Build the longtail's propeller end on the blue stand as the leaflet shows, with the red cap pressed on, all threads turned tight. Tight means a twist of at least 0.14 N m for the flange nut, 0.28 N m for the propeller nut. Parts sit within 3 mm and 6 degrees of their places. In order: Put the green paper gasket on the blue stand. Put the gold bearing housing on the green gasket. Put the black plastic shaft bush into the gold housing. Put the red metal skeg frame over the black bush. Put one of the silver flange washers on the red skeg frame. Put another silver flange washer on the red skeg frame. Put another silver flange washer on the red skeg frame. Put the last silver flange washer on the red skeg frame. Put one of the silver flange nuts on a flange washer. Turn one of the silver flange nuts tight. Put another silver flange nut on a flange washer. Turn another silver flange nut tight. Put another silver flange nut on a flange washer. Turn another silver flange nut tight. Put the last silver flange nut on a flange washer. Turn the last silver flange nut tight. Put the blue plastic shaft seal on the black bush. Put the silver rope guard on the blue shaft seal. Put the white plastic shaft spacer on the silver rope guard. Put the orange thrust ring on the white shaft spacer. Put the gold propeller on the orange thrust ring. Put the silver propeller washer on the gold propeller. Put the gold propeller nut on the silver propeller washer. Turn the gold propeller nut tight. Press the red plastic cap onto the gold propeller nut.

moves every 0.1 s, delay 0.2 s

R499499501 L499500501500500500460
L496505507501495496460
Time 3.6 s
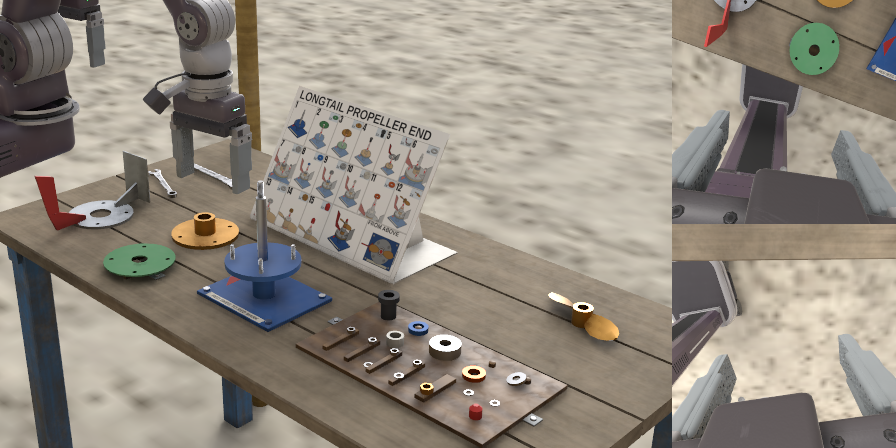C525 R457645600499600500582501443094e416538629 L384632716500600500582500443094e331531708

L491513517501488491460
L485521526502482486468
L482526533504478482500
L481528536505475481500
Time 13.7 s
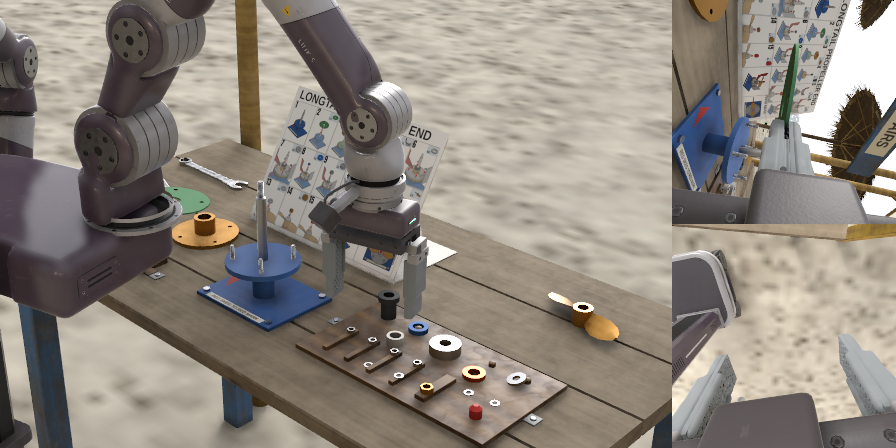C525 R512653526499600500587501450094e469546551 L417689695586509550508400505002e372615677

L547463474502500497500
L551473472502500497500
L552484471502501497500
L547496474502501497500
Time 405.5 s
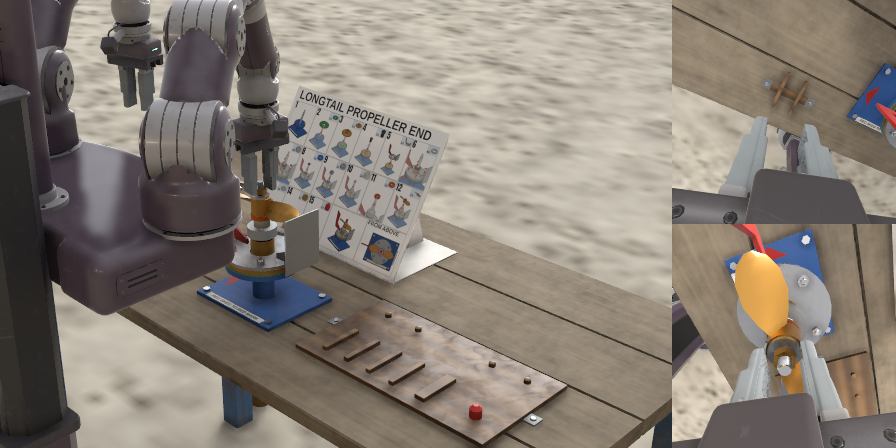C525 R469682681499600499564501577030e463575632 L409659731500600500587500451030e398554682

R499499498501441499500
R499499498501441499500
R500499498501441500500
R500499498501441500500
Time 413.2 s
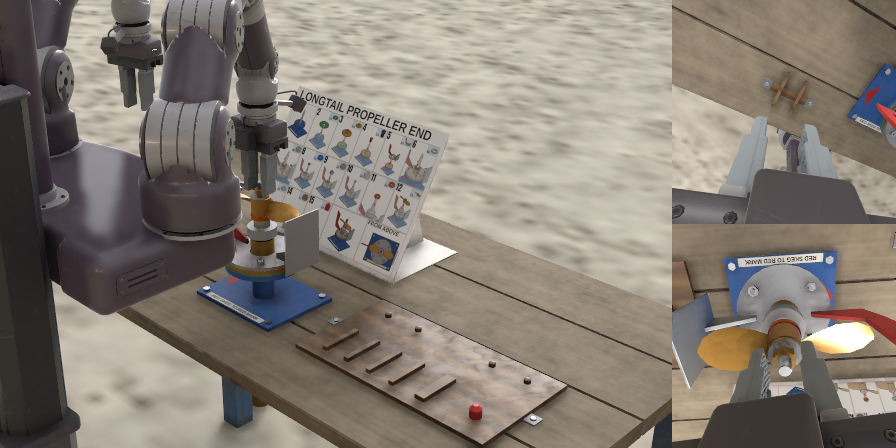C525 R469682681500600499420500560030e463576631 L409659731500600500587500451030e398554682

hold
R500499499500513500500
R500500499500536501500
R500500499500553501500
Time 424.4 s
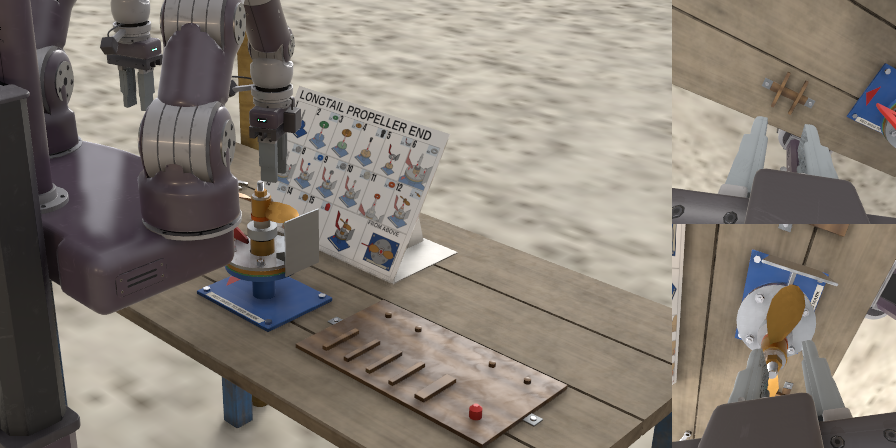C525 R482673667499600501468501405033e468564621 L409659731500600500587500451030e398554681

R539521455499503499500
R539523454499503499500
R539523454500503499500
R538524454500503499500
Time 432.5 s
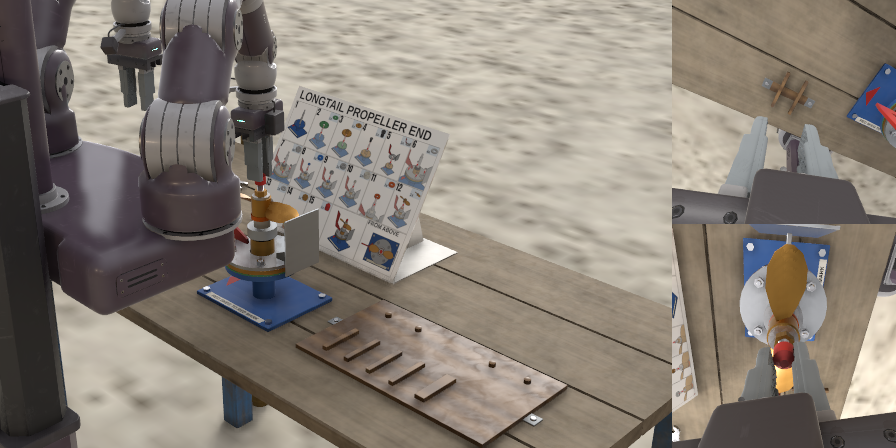C525 R469677681501600499450500413019e462573630 L409659731500600500587500451030e398554681

hold
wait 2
R501498498
hold
R500499498
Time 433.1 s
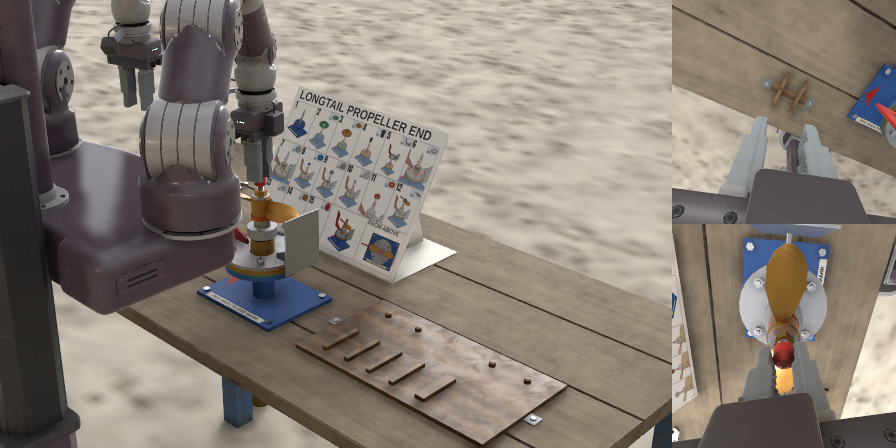C525 R469676681501600499450500413019e462572630 L409659731500600500587500451030e398554681

hold
hold
R500502498
R500506498
R500508498
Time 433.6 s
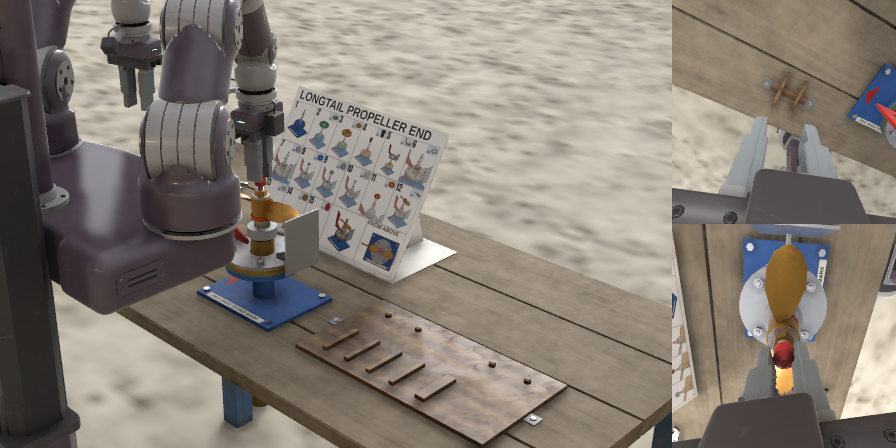C525 R469677681501600499450500413019e462573630 L409659731500600500587500451030e398554681

R500508498
R500511498
R500514498
hold
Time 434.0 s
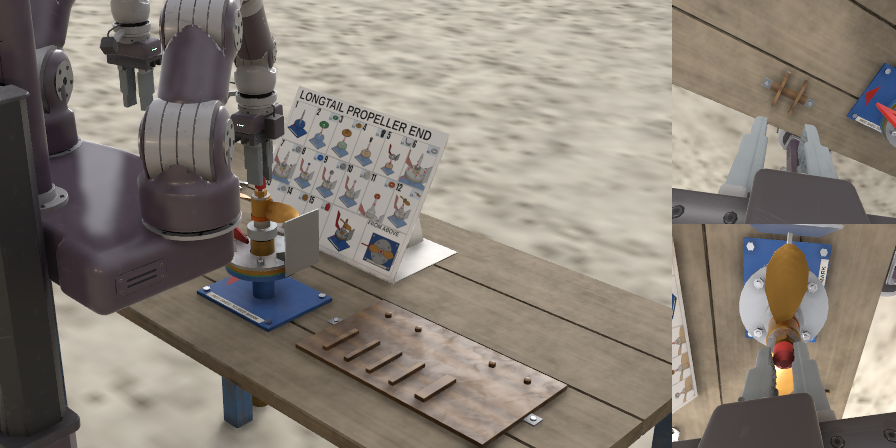C525 R469678681501600499450500413019e462574630 L409659731500600500587500451030e398554682

hold
hold
R500510498
R500507498
R500503498
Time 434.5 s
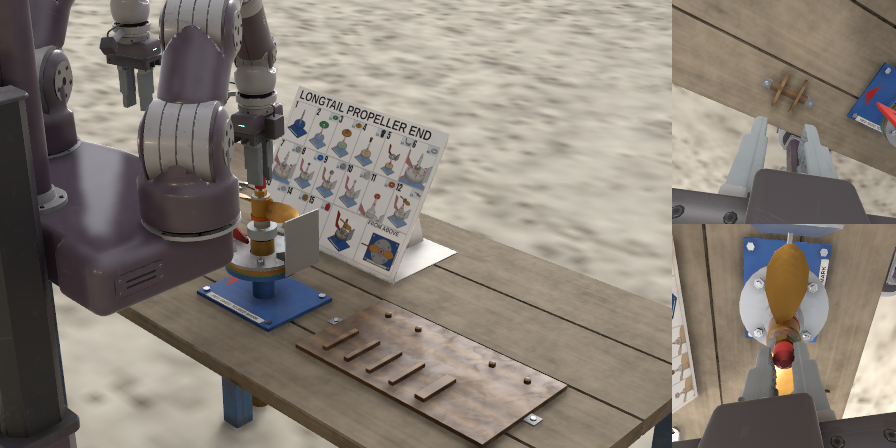C525 R469678681501600499450500413019e462574631 L409659731500600500587500451030e398554682

R500499498
R500498498
R500497498
hold
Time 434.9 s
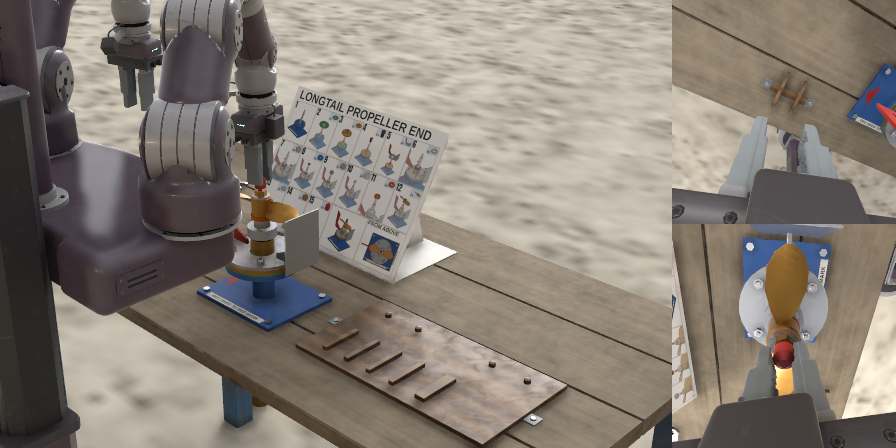C525 R469678681501600499450500413019e462573630 L409659732500600500587500451030e398554681

hold
R500498498500500500515
R500499498
hold
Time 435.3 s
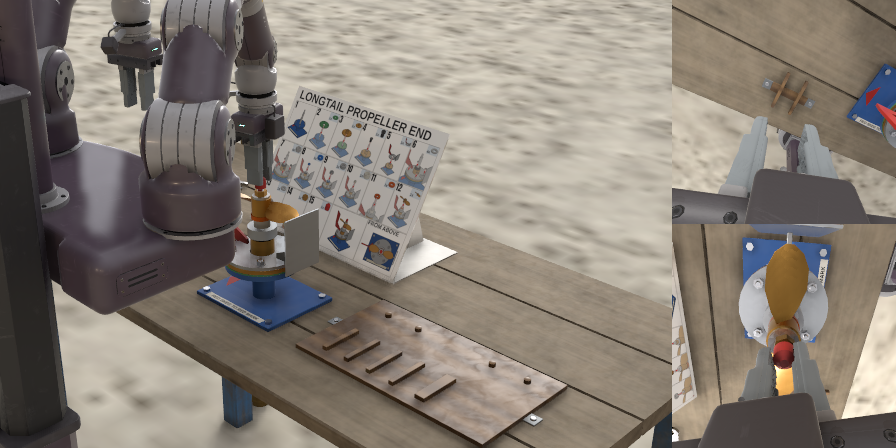C525 R469678681501600499450500413034e462573630 L409659731500600500587500451030e398554681

hold
hold
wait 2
R499487498
R496475497500500500540
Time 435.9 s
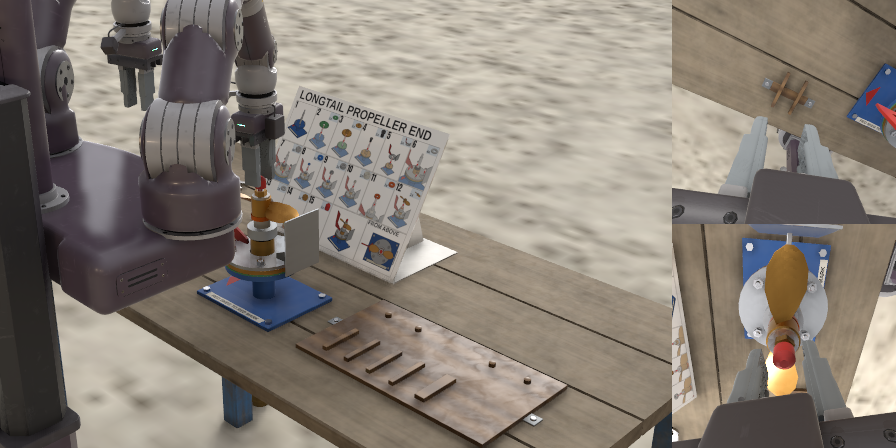C525 R469678681501600499450500413034e462573630 L409659731500600500587500451030e398554681

R481466493500500500540
R465463488500500500540
R456463486500500500521
R454465486
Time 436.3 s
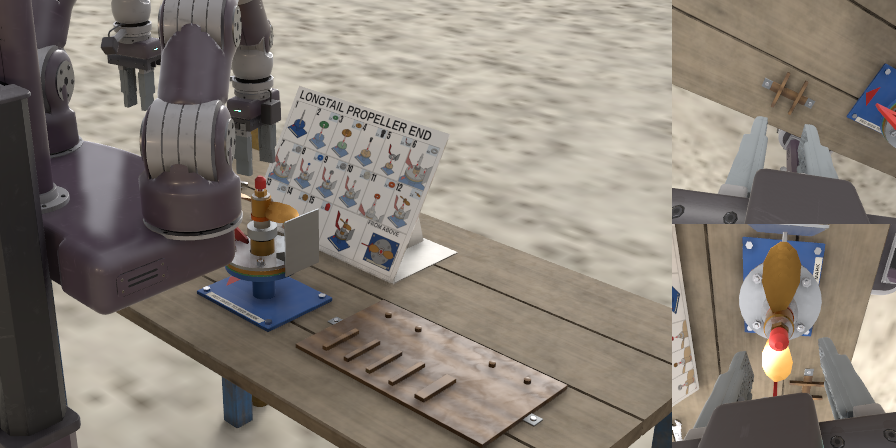C525 R464667680501600499450500413085e458564624 L409659731500600500587500451030e398554681

R458469487
R466475489499499501500
R480485493
hold
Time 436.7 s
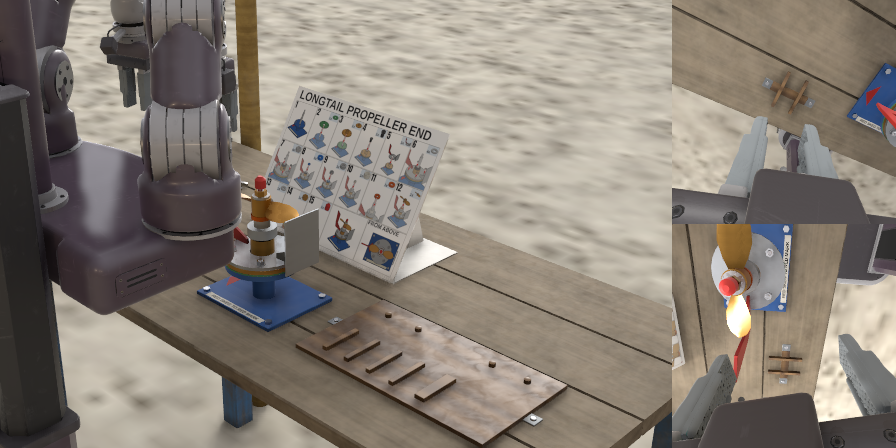C525 R446653675502600500450501413094e449556617 L409659731500600500587500451030e398554681

hold
hold
hold
hold
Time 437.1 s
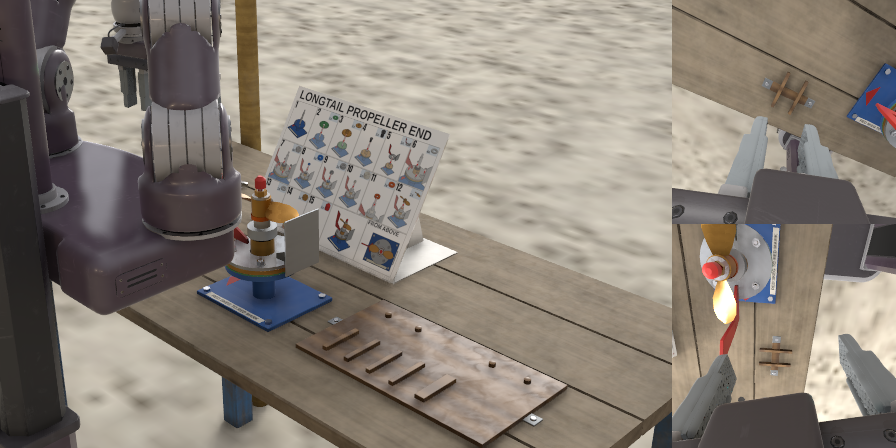C525 R443651674501600499451500413094e449556616 L409659731500600500587500451030e398554681

hold
hold
hold
hold
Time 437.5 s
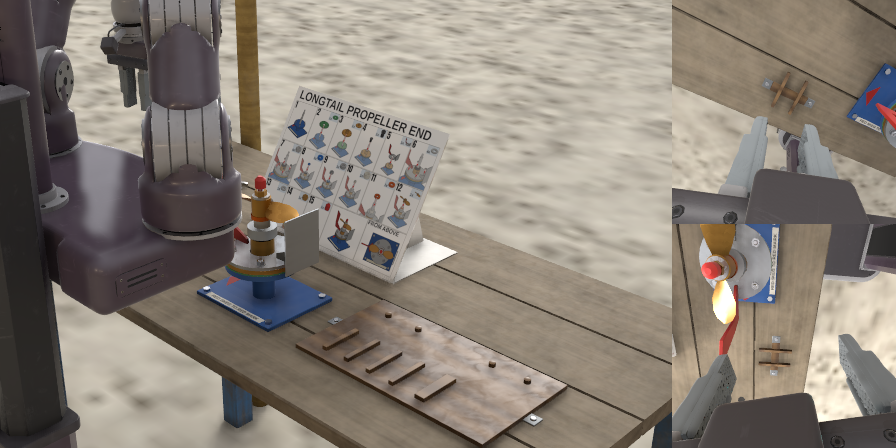C525 R443651674501600499451499413094e449556616 L409659731500600500587500451030e398554681

hold
hold
hold
hold
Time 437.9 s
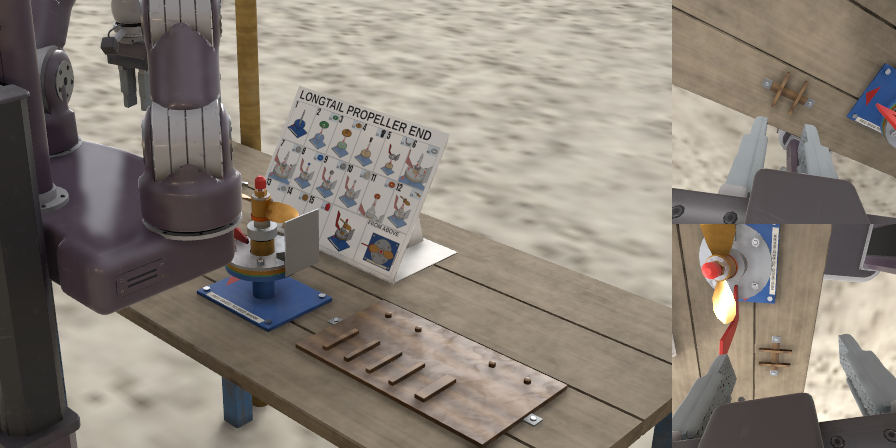C525 R443651674501600499451499413094e449556616 L409659731500600500587500451030e398554681

hold
hold
hold
hold
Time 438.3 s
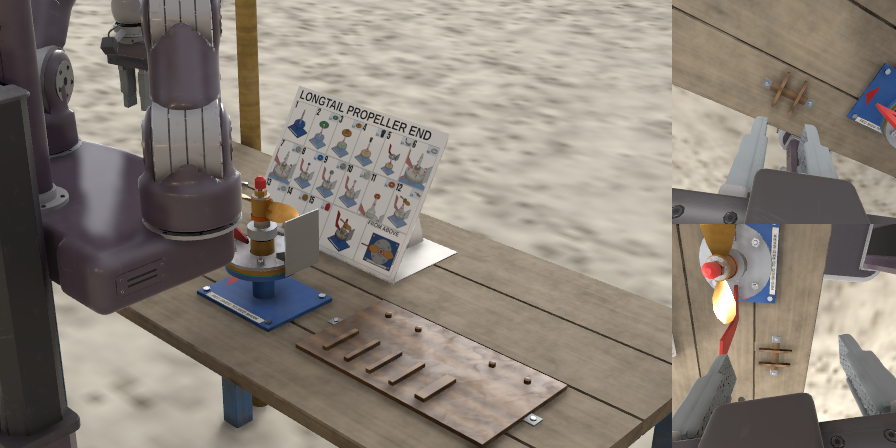C525 R443651674501600499451499413094e449556616 L409659731500600500587500451030e398554681

done
